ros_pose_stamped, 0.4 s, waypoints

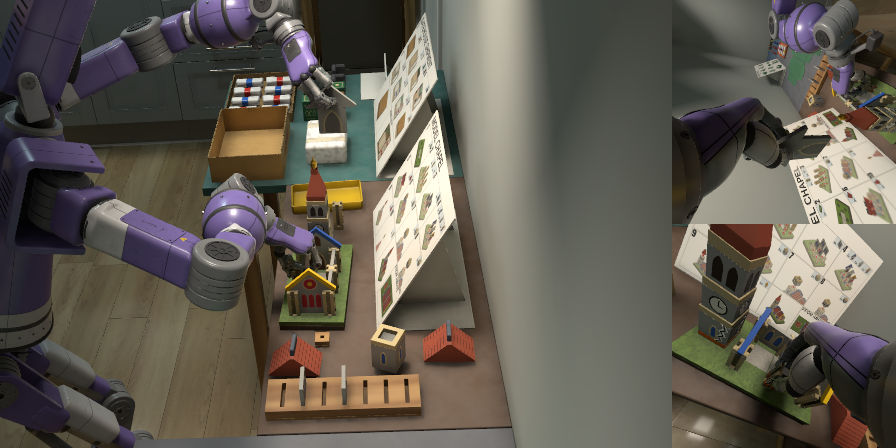R 464 -236 73, 1 1 -100, 83 -56 0, 15, tips 14 30 124, 23 60 126, 6 61 125, -10 36 64. L 612 -144 381, 54 -34 -77, 54 84 1, 1, tips 16 -38 124, 23 -54 125, 9 -54 125, -9 -34 65. Base. Camera -103 -1550 1166, 37 74 -57, 87 -49 -7
right_pose: {position: {x: 0.4641, y: -0.2359, z: 0.0726}, orientation: {x: -0.884, y: -0.467, z: -0.004, w: 0.001}}
right_gripper: {position: 0.0148}
right_thumb: {thumb_x: 0.0144, thumb_y: 0.0304, thumb_z: 0.1243}
right_index: {index_x: 0.0234, index_y: 0.0598, index_z: 0.1260}
right_middle: {middle_x: 0.0063, middle_y: 0.0605, middle_z: 0.1250}
right_ring: {ring_x: -0.0096, ring_y: 0.0360, ring_z: 0.0639}
left_pose: {position: {x: 0.6119, y: -0.1442, z: 0.3811}, orientation: {x: 0.267, y: 0.901, z: -0.094, w: 0.327}}
left_gripper: {position: 0.0009}
left_thumb: {thumb_x: 0.0155, thumb_y: -0.0381, thumb_z: 0.1240}
left_index: {index_x: 0.0234, index_y: -0.0540, index_z: 0.1254}
left_middle: {middle_x: 0.0091, middle_y: -0.0540, middle_z: 0.1248}
left_ring: {ring_x: -0.0095, ring_y: -0.0341, ring_z: 0.0653}
base: {forward: 0.0000, left: 0.0000, turn_left: 0.000}

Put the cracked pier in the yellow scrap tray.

right_pose: {position: {x: 0.4641, y: -0.2359, z: 0.0786}, orientation: {x: -0.882, y: -0.471, z: -0.001, w: -0.002}}
right_gripper: {position: 0.0007}
right_thumb: {thumb_x: 0.0177, thumb_y: 0.0568, thumb_z: 0.1144}
right_index: {index_x: 0.0210, index_y: 0.0452, index_z: 0.1207}
right_middle: {middle_x: 0.0055, middle_y: 0.0489, middle_z: 0.1201}
right_ring: {ring_x: -0.0096, ring_y: 0.0340, ring_z: 0.0659}
left_pose: {position: {x: 0.6117, y: -0.1446, z: 0.3808}, orientation: {x: 0.267, y: 0.901, z: -0.094, w: 0.327}}
left_gripper: {position: 0.0000}
left_thumb: {thumb_x: 0.0188, thumb_y: -0.0655, thumb_z: 0.1112}
left_index: {index_x: 0.0211, index_y: -0.0408, index_z: 0.1193}
left_middle: {middle_x: 0.0056, middle_y: -0.0411, middle_z: 0.1179}
left_ring: {ring_x: -0.0095, ring_y: -0.0341, ring_z: 0.0654}
base: {forward: 0.0000, left: -0.0004, turn_left: 0.000}
